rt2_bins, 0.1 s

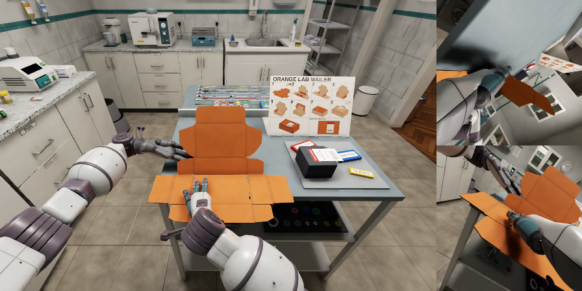R 613 64 808, 22 2 -98, 98 3 22, 37, tips 74 128 92, 37 178 119, 6 192 122. L 826 141 1003, -14 -76 63, 9 62 78, 37, tips 73 -128 92, 37 -177 119, 8 -194 121. Base. Head 0 38. Camera 200 0 1458, 79 0 -62, 0 -100 0

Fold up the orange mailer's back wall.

0 128 128 128 128 128 128 210 128 128 128 128 130 125 128 127 129 123 127 129 130 129 129 184 128 128 128 128 128 128 128 129 128 128 128 128 128 128
